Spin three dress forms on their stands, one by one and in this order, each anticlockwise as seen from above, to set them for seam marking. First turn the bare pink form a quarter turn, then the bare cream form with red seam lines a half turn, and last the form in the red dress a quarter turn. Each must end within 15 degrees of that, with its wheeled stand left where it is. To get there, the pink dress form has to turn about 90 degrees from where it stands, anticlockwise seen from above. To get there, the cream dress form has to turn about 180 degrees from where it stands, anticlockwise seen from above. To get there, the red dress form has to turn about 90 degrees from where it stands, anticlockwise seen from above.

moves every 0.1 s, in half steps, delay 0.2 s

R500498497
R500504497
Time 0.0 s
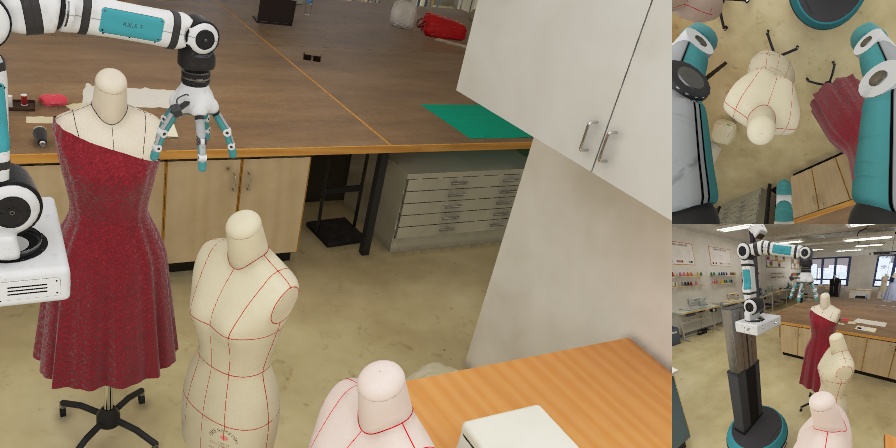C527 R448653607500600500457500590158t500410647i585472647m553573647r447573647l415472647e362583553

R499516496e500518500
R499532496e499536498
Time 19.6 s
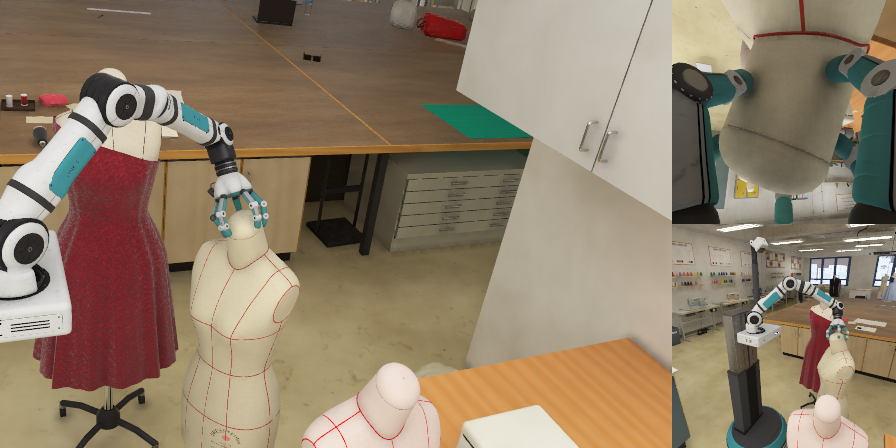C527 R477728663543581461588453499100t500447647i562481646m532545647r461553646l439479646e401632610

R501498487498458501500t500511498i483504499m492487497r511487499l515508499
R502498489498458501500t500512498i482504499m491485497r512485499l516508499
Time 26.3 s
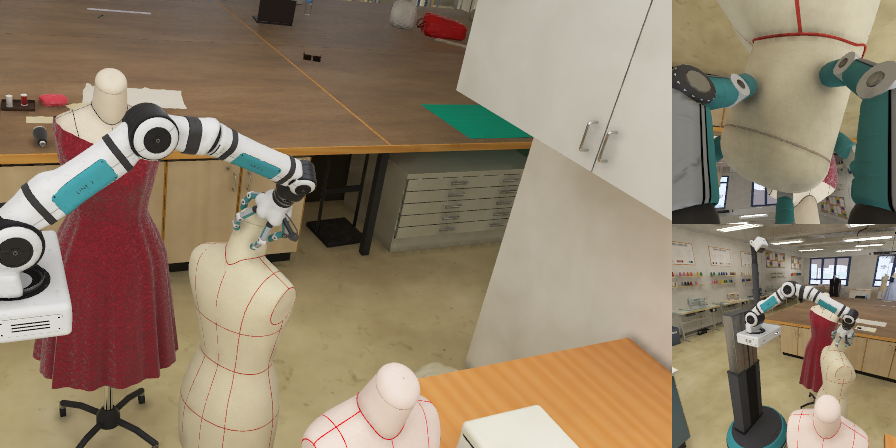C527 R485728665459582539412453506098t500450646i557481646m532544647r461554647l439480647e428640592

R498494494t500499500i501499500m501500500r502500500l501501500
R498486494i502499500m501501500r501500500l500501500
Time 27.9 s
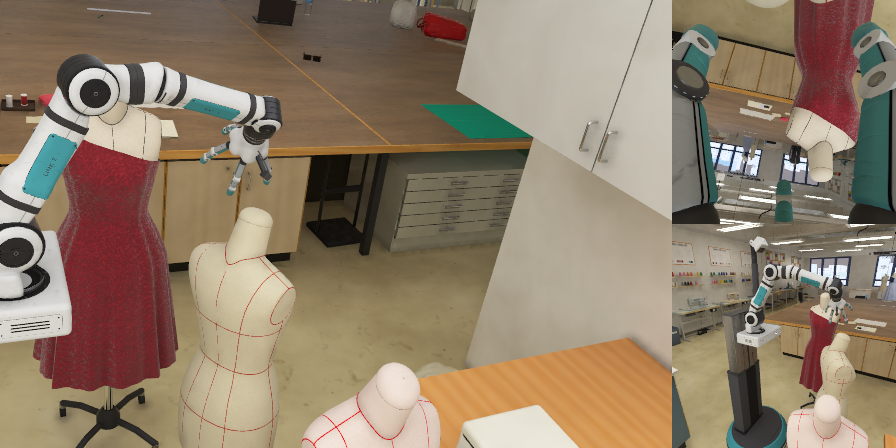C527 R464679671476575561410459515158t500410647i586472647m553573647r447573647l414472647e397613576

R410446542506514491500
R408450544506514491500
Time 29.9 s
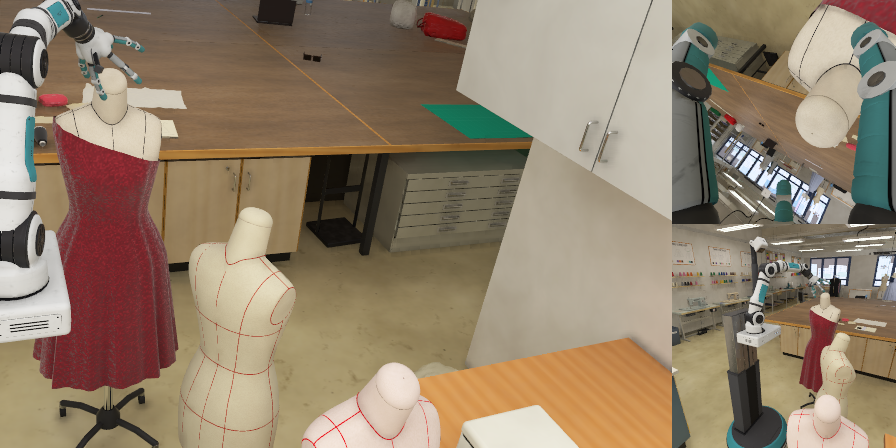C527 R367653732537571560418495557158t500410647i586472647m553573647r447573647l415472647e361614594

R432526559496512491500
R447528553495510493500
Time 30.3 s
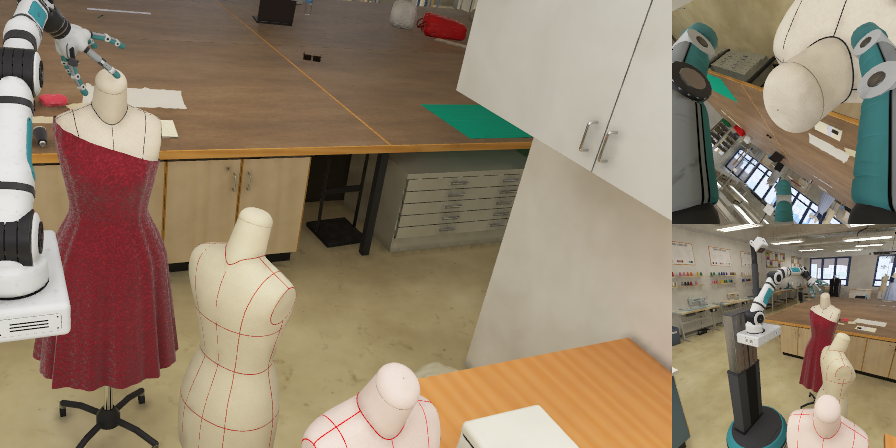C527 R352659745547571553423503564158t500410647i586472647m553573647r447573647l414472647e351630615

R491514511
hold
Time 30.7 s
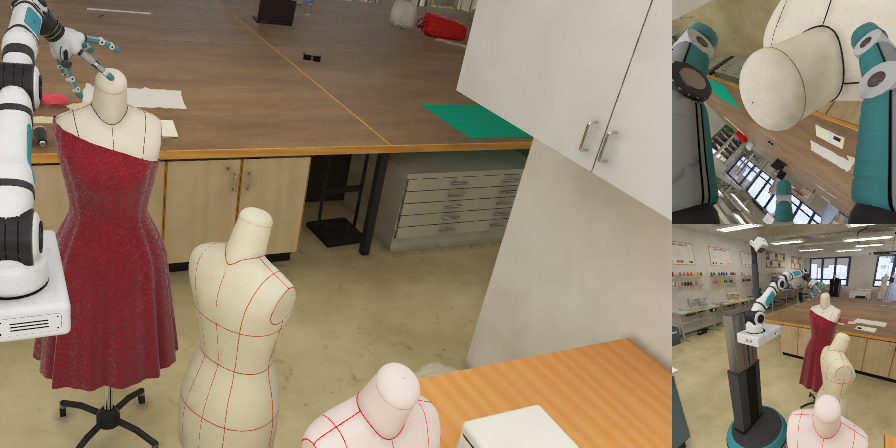C527 R349662750549571551425505565158t500410647i586472647m553573647r447573647l415472647e348637621

hold
R512518506t500503500i496501500m498497500r502497500l503501500
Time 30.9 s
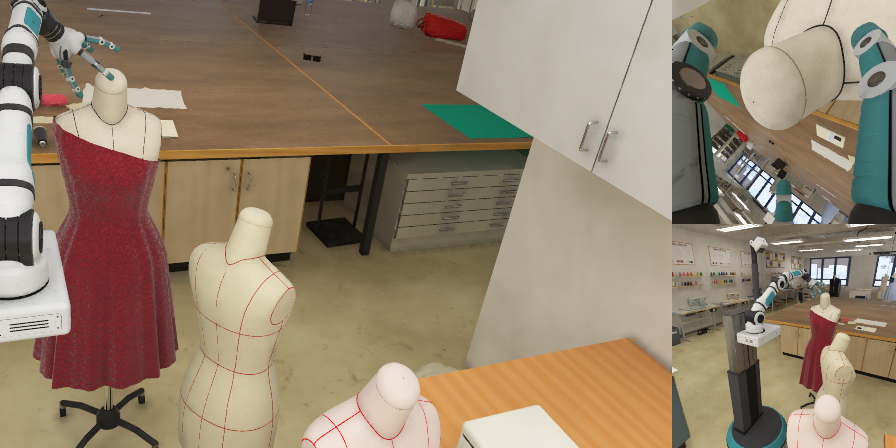C527 R349662750549571551425505566158t500410647i586472647m553573647r447573647l415472647e348638621

R523536515t500507500i493502500m496495500r504494500l507502500
R531550522499502498500t500510500i491503500m495493500r506492500l509503500
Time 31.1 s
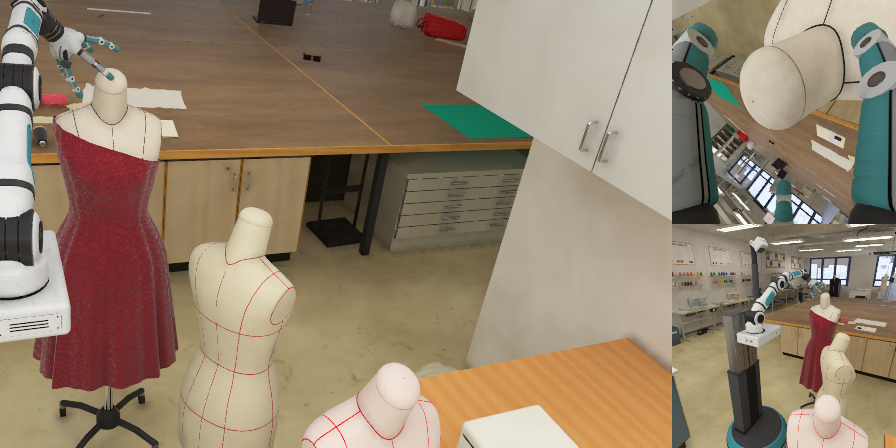C527 R349663750549571551425505566158t500411647i585473647m552572647r448572647l415473647e348638622

R531554527t500510499i491503499m494492499r506492499l510503499
R527548525499500498500t500508499i490503499m494492499r506492499l510503499
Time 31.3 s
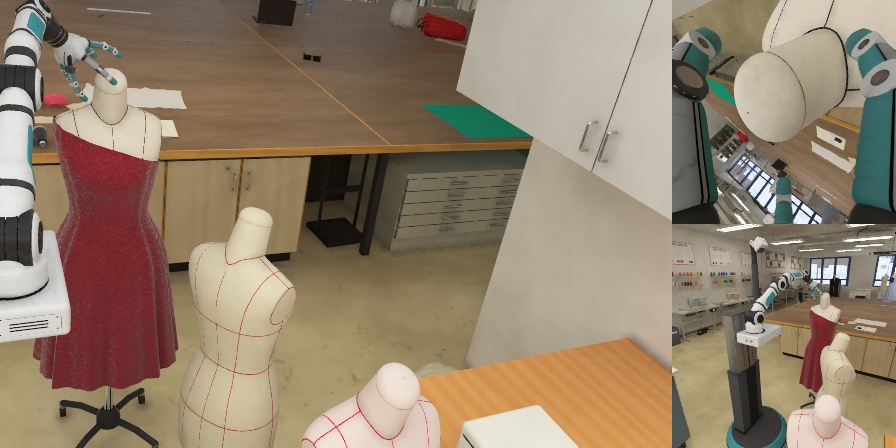C527 R353669753550571550425506566149t500417647i579475647m549567647r451567647l422475647e349640624

R524538517499500498500t500506500i490503500m494492500r506492500l510503500
R516522508t500506500i490503500m494492500r506492500l510503500
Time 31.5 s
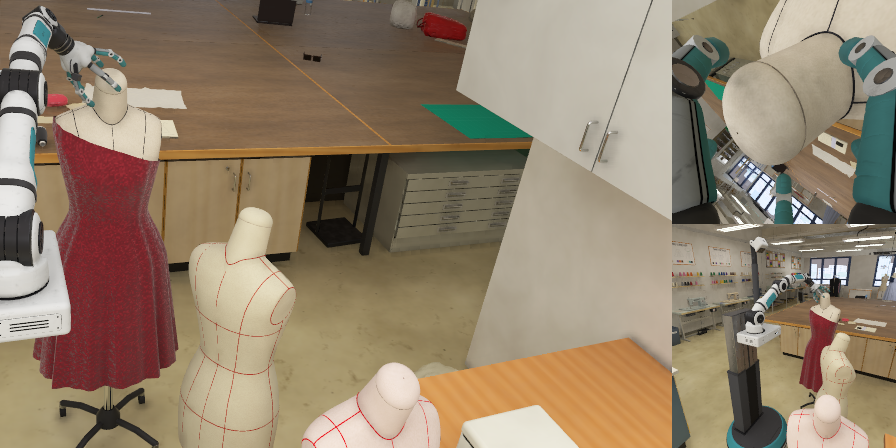C527 R356675756550571550425507566136t500424647i572477647m544561647r455561646l428477646e350643626

R507512503t500506500i490503500m494491500r507491500l510503500
R503504498500500500500t500507500i489504500m494491500r507491500l510503500
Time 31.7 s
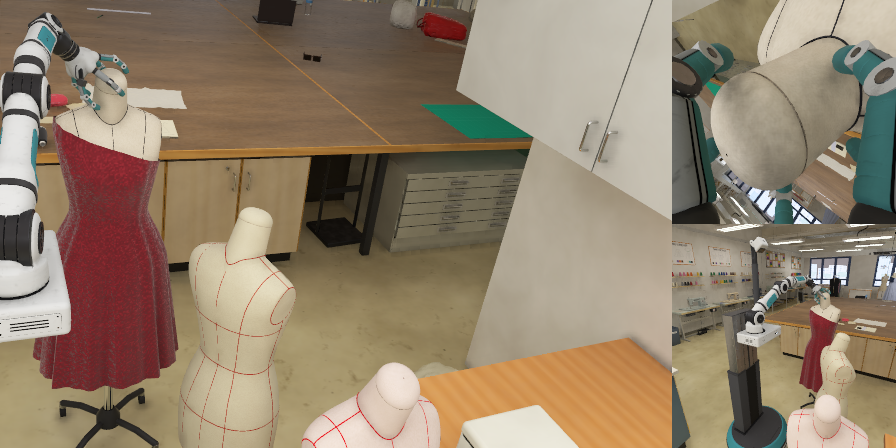C527 R357677758551571549425507566129t500426647i568478647m542558647r458558646l432478646e350644627

Rt500508500i489504500m501501500r507491500l500500501
Rt500508500i501500500r506491500l500500501
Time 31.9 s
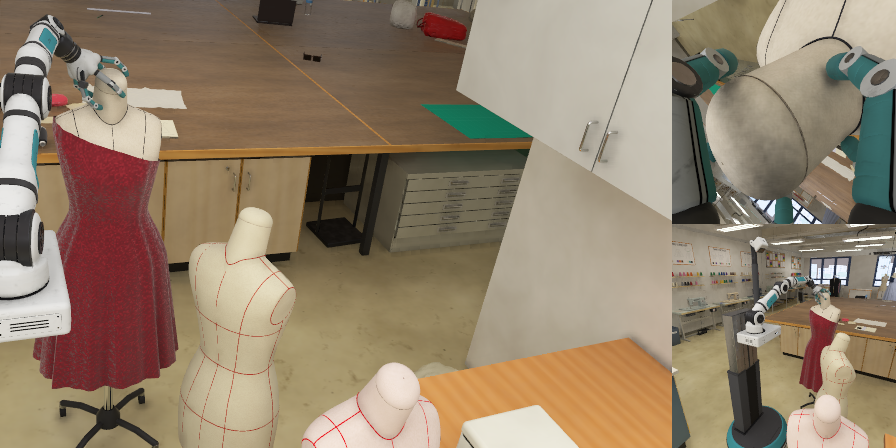C527 R358678758550571550425507566116t500431647i561480647m539554647r463551646l437479646e350645628

Rt500508500r503496500
Rt500497500i498501500m499498500r501499500
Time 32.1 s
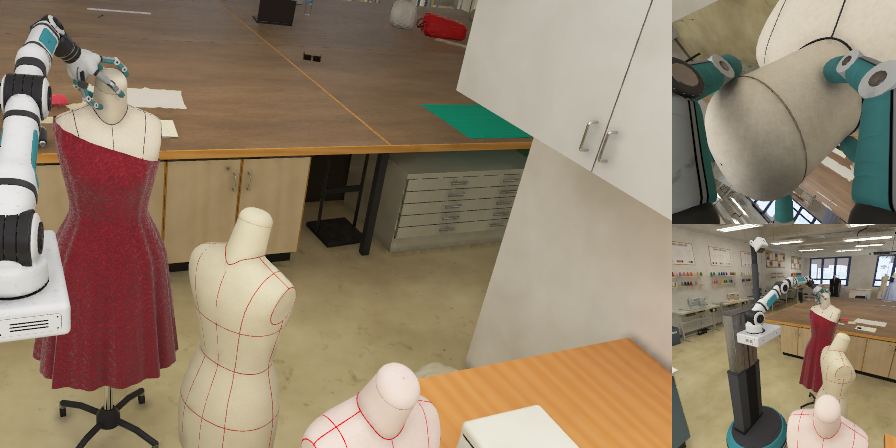C527 R358678758550571549425507566110t500436647i560481647m539555647r467546646l435479647e350645628

Rt500507500i481506499m489484500r509487498l517505500
Rt500520498i466511494m479471496r518474493l532510496
Rt500529495i458514489m474464491r524466487l541514491
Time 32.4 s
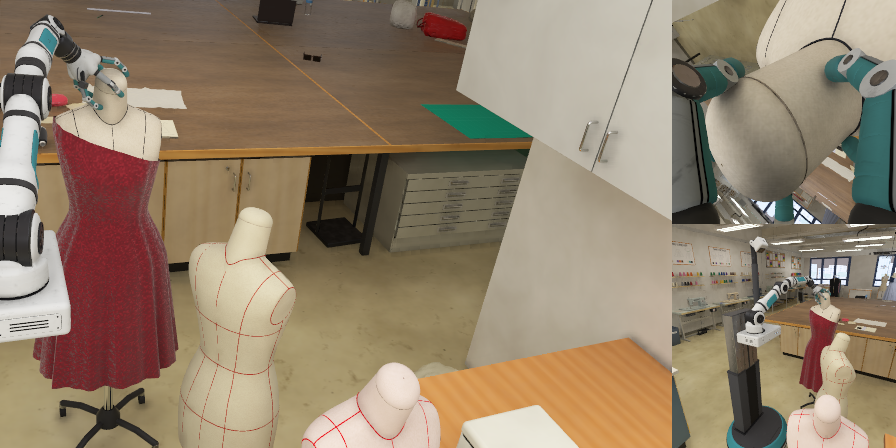C527 R358678758550571549425507566110t500436647i561481647m539555647r467546646l436479647e350645628

Rl541514491
hold
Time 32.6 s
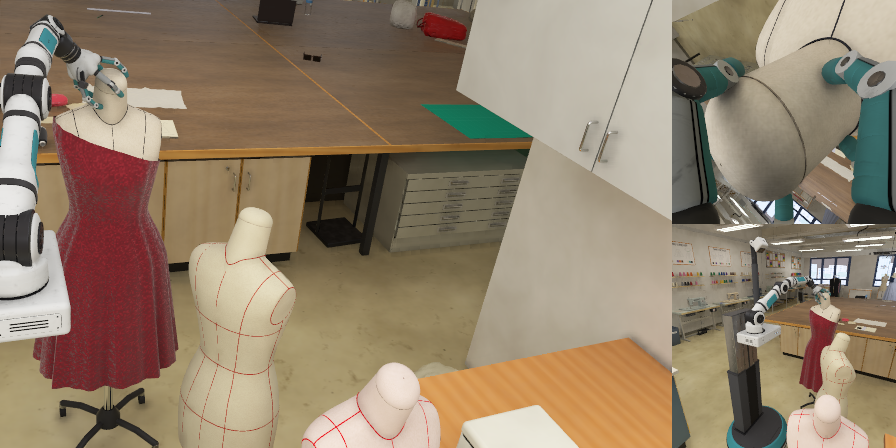C527 R357678758550571549425507566105t500437647i558481647m537552647r468544646l438479647e351645628

R502498496500498497500
R502498496502494496500
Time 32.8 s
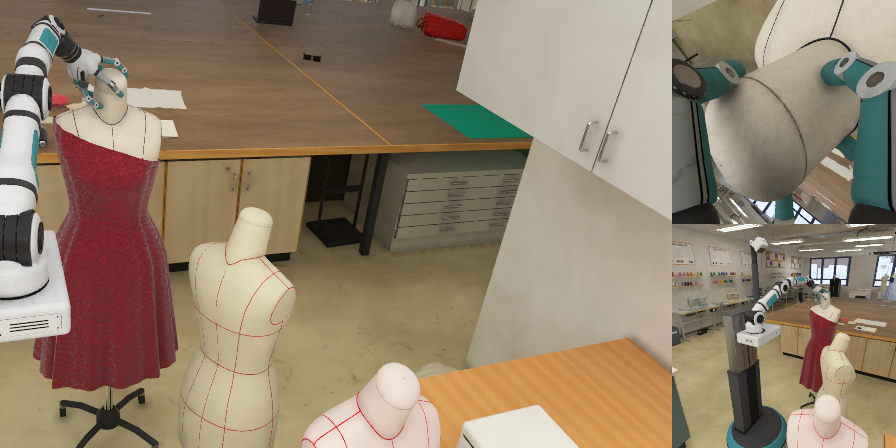C527 R358678758549572549425506566104t500438646i558481647m537552647r469545646l439480647e351645628

R505498497502488496500t500526496m477467491
R505498497502480496500
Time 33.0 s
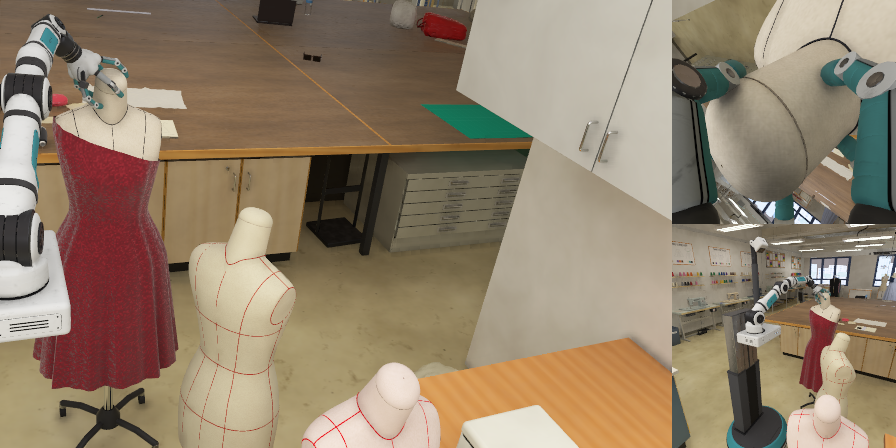C527 R358678758549572549425506565104t500439646i557482647m537551647r468545646l439480647e351645628

R508498497502472496500
R508498497502464496500
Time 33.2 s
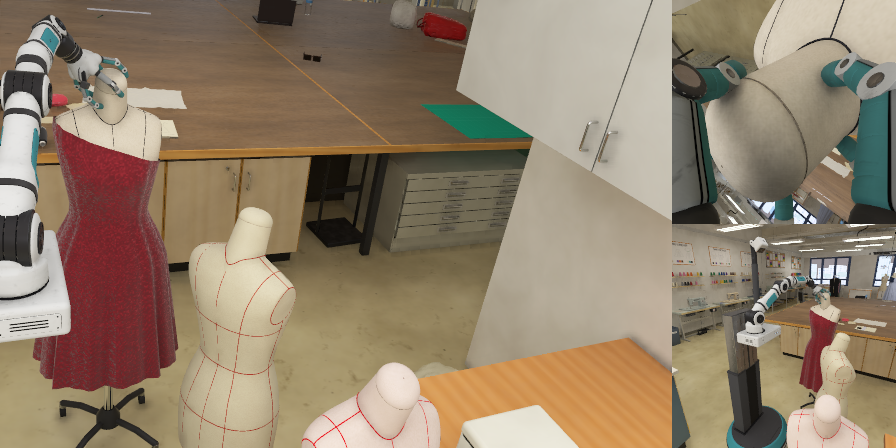C527 R358678758546572552421506561103t500439646i557482647m536551647r468544646l439480647e352640625

R508498497502460496500i460511489
R509498499502458496500
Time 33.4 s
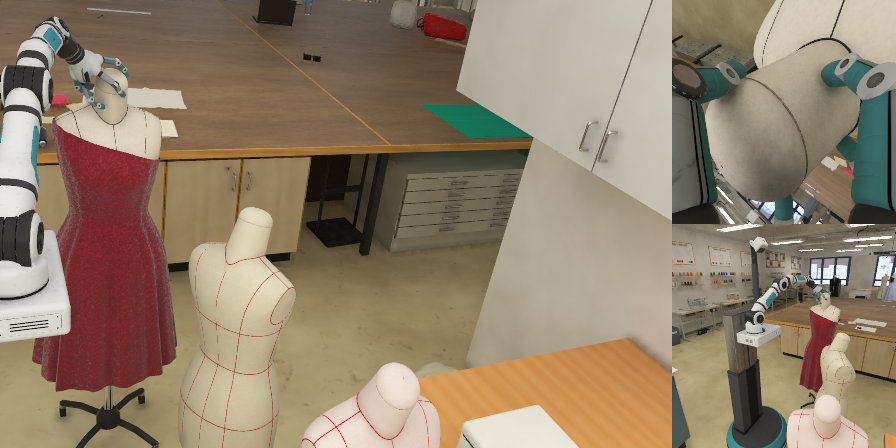C527 R358678758542572555417506555103t500439646i557482647m536551647r468544646l439480647e354638623

R509498499502458496500
R509498499503458498500
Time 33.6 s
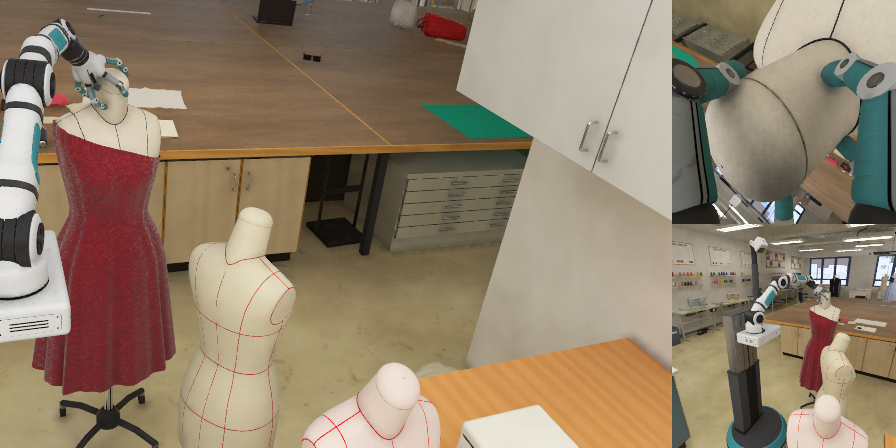C527 R359678758532572562409506540103t500439646i557482646m536551647r468544646l439480647e358631617

R507498500503458498500
R507498500503458498500
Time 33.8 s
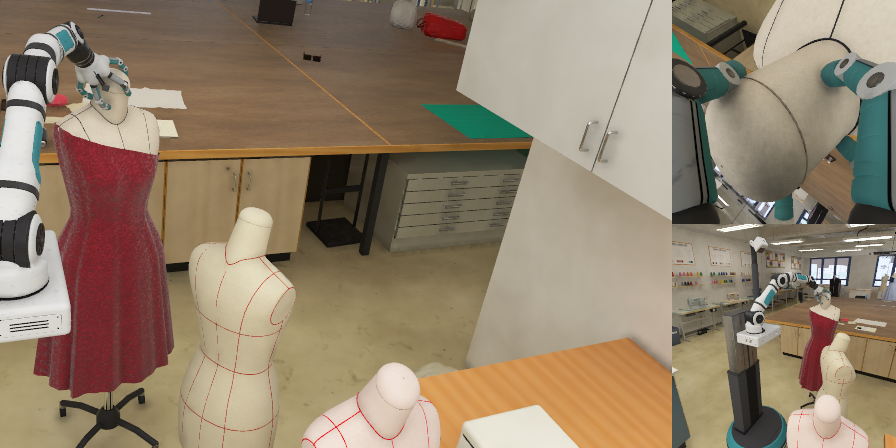C527 R359678758525572565405506530103t500439646i557482646m536551647r468544646l439480647e359629616

R507498500505458497500
R506498501505458497500i460511489m479467492
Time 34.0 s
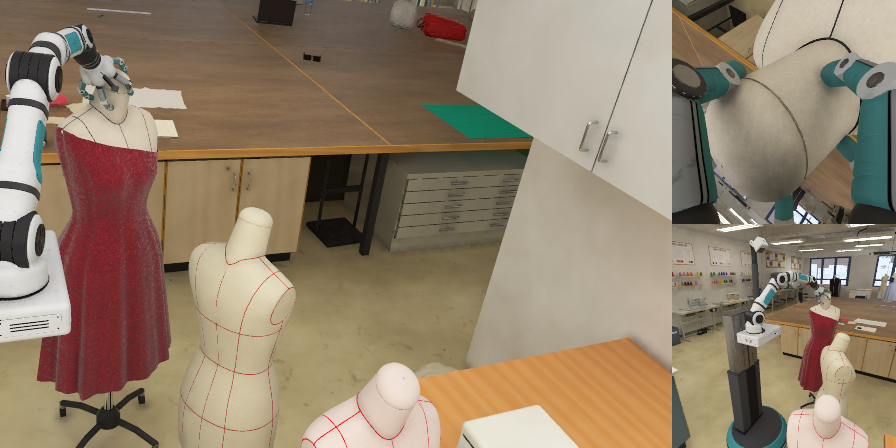C527 R360678758515572568401506515103t500439646i557482646m536551647r468544646l439480647e362627614

R507498503503458498500
R507498503505456497500
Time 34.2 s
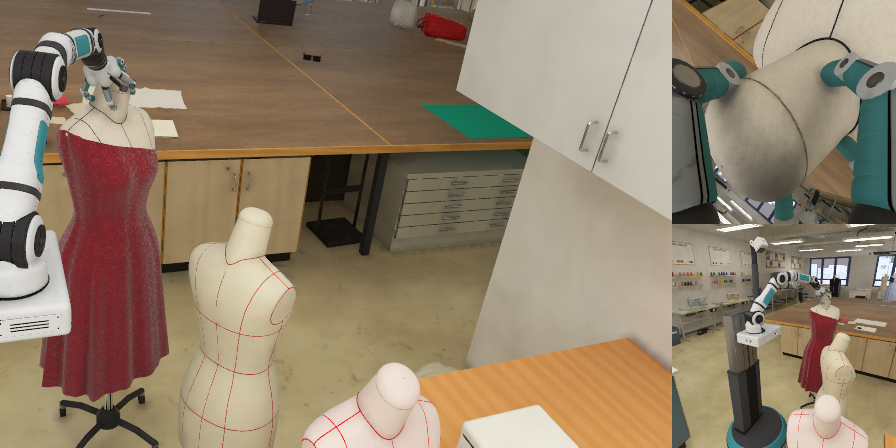C527 R361678759502572570400506497103t500439646i557482646m535551647r468544646l439480647e365626613

R504498502506456498500
R504498502506458498500
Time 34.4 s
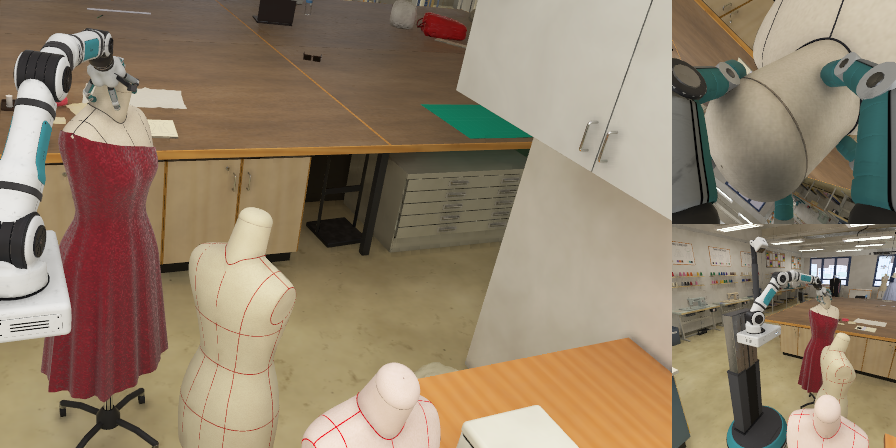C527 R361678759492572569402506482103t500439646i557482646m536551647r468544646l439480647e368627614

R502498503506458498500
R502498503504458499500
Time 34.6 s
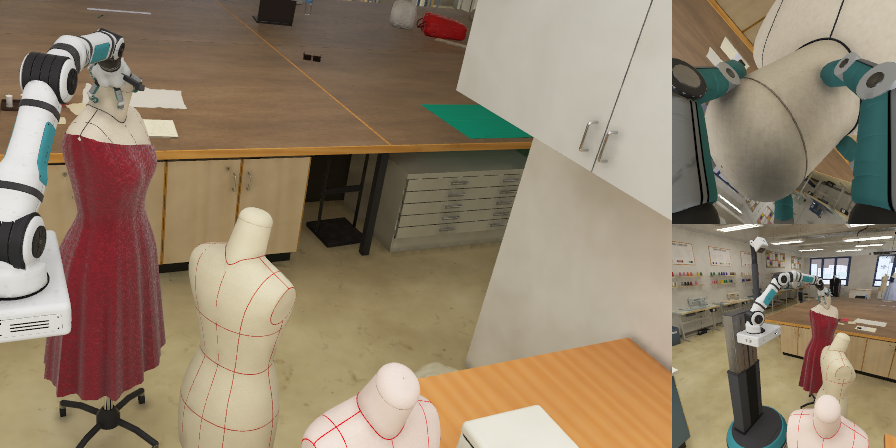C527 R361678760484572568404506471103t500438646i557482646m536551647r468544646l439480647e369628615

R502498503504458499500
R501498504506458498500
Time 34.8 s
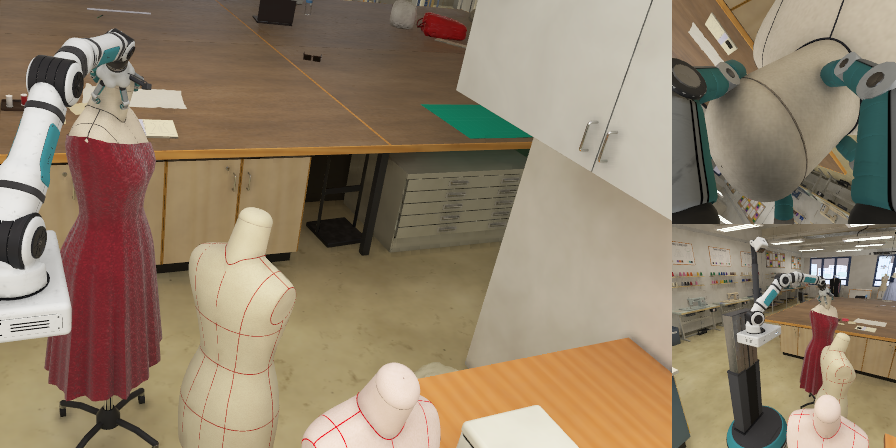C527 R362678760472572563411506454103t500438646i557482646m536551647r468544646l439480647e373632619

R500498503507460500500
R498498501506466501500
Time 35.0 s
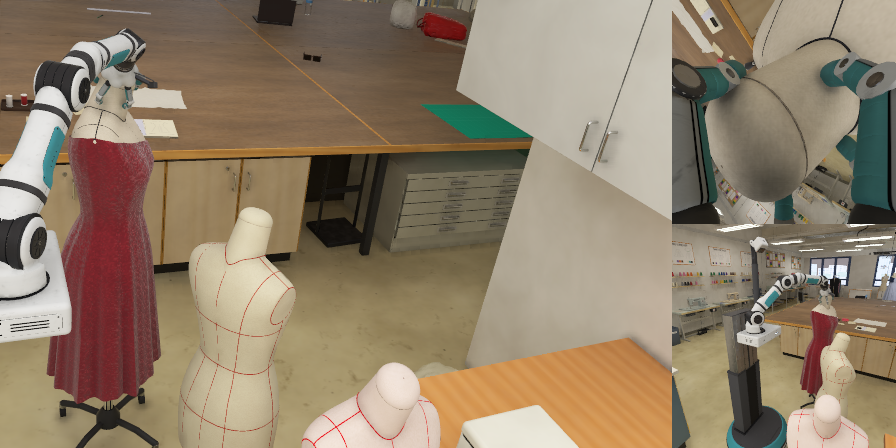C527 R362678761463572559419506442103t500438646i557482646m536551647r468544646l439480647e375636623

R498498501506474501500i460510489m480467492r523467487l540515491
R497498500506482501500
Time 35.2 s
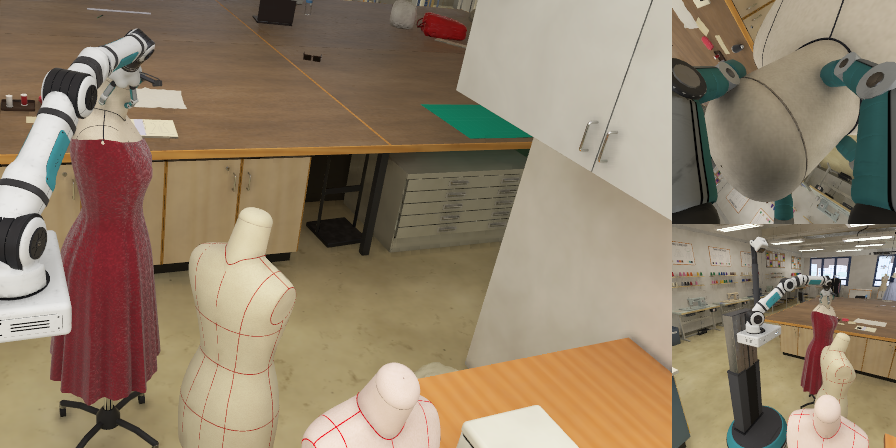C527 R362678761455572553428506431103t500438646i557482646m536551647r468544646l439479647e377642627

R496498498506488501500
hold
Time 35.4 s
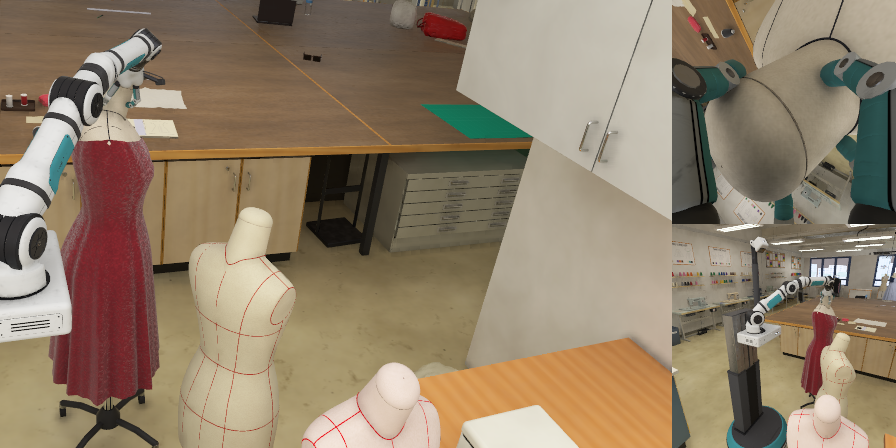C527 R362678762451572549433506426103t500438646i557481646m536551647r468544646l439480647e379646630

hold
hold
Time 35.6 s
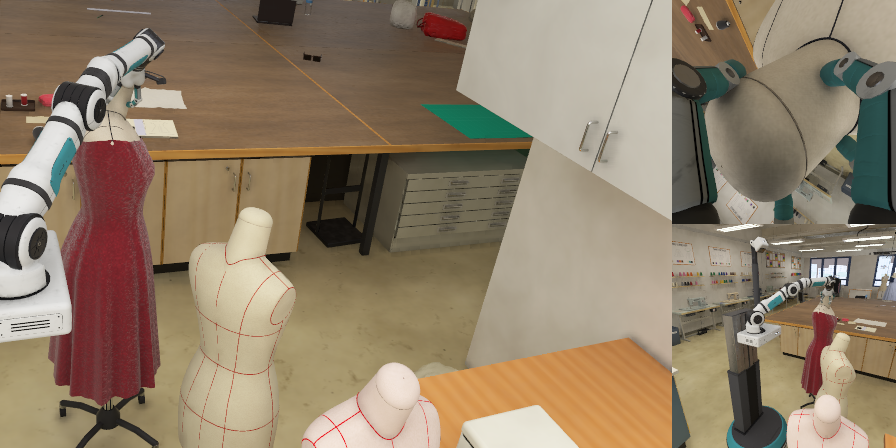C527 R362678762450572548436506424103t500438646i557481646m536550647r468544646l439479647e379648631

R498498494500500500500
hold
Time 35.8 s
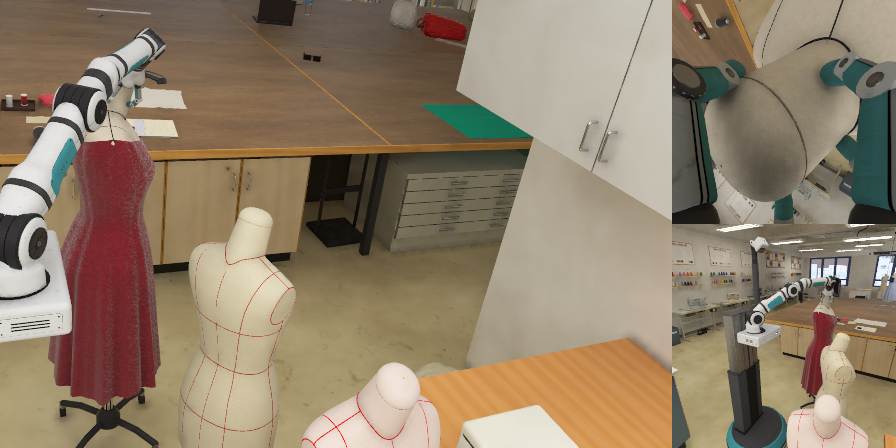C527 R362678762450572548436506424103t500438646i557481646m536550647r468544646l439479647e379648631

hold
hold
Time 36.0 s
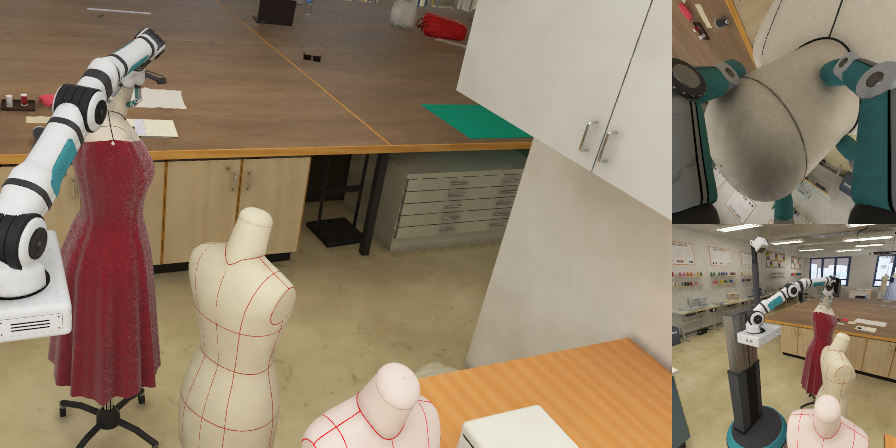C527 R362678762450573547435505424102t500438646i557481646m536549647r468544646l439480647e379649632

R497498495506500501500t500523497i465509492m482473494r519471490l534512494
R497498495508502501500t500510500i485504499m492488500r508487498l515505500
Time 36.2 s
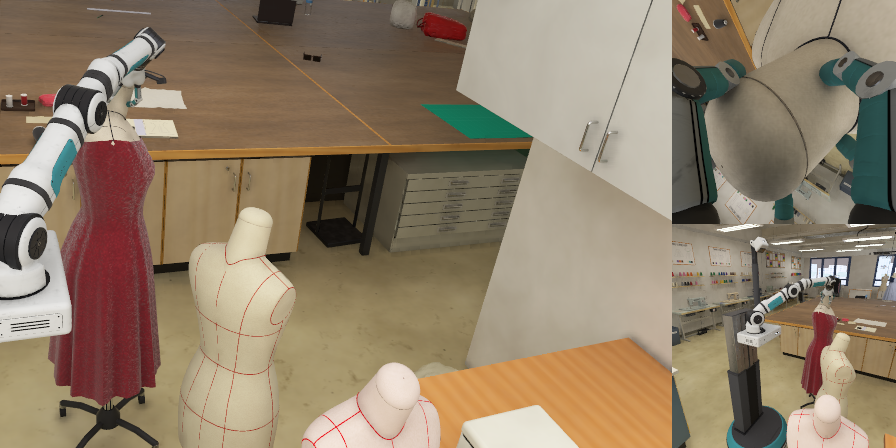C527 R362678762450573547435505424102t500438646i557481646m536549647r468544646l439480647e379649632

R495498493507504500500t500499500i500500501m500500501r500500501l500500501
R497498495506504501500i501500500m501500500r500501500l500501500
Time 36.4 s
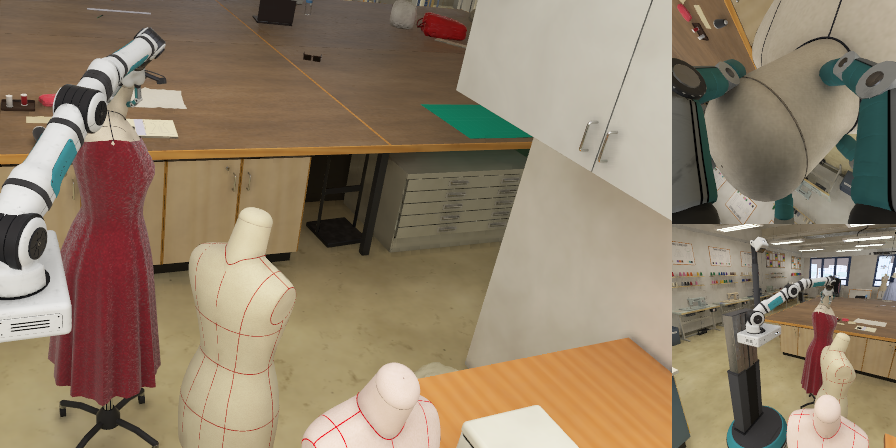C527 R362678762450572548435505424103t500438646i557480646m536550647r468544647l439479647e379647631

R500490493m500501500r500501500l500501500
R503482490t500501500i500501500m500501500
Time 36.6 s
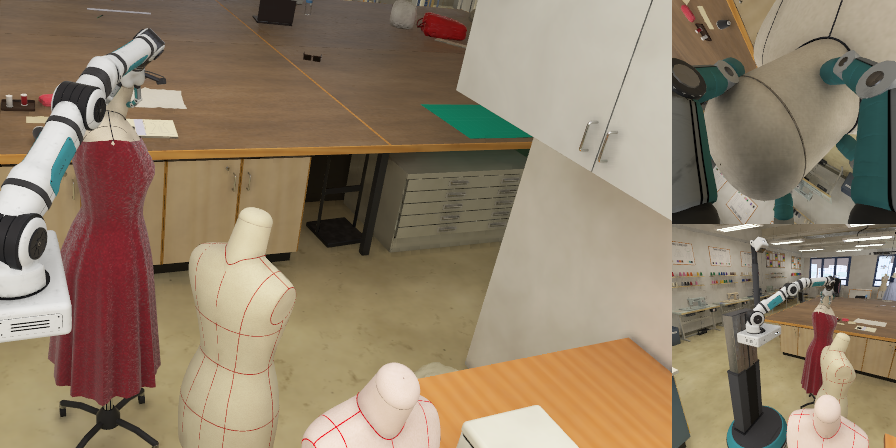C527 R362678761451572549434506425106t500435647i559479647m537550647r467544647l437478647e379646630

R508466484504502499500t500499500i501500500m501502500r499502500l500501500
R513454476t500496500i505498500m503504500r496506500l496499500
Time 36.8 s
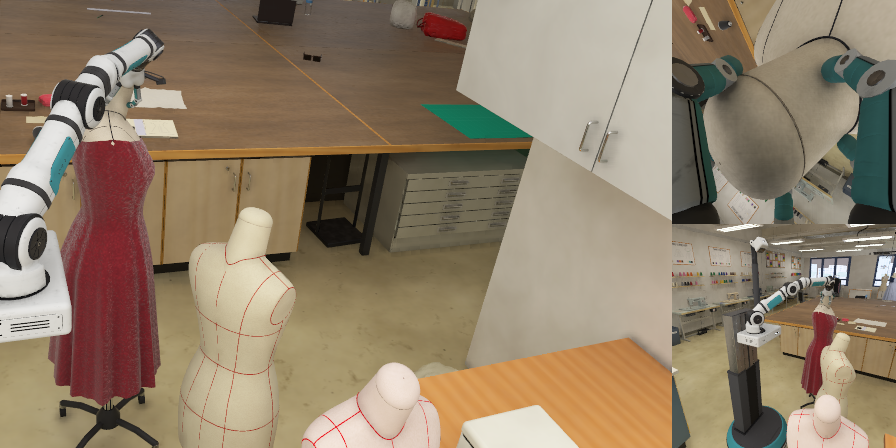C527 R362678761450571549434506425107t500435646i560479647m538551647r467545647l436478647e379645629

R516442467505504497500t500492500i509498500m505507500r492511500l492498500
R518438460505504494500t500489500i511497500m506509500r490514500l489497500
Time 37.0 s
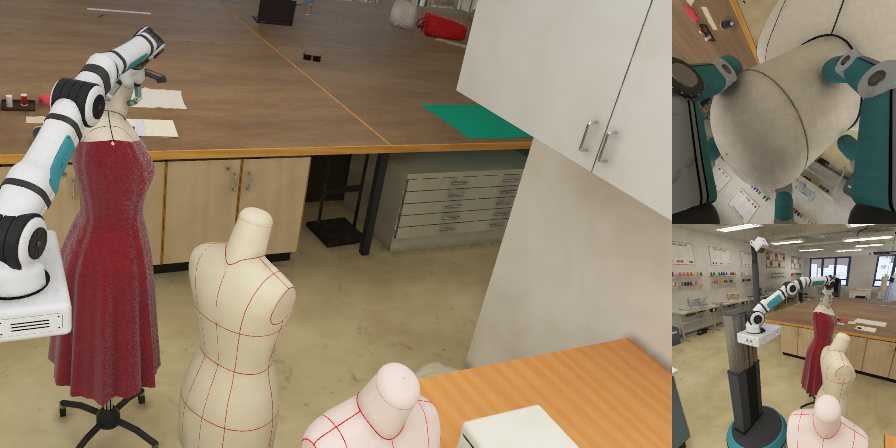C527 R363674760451571551434507425109t500433646i560480647m538552647r467546647l436479647e379642627

R521426450505504494500t500490500i511497500m507509500r490513500l489497499
R523422439505504494500t500490500i510497499m507509499r492511499l489497499
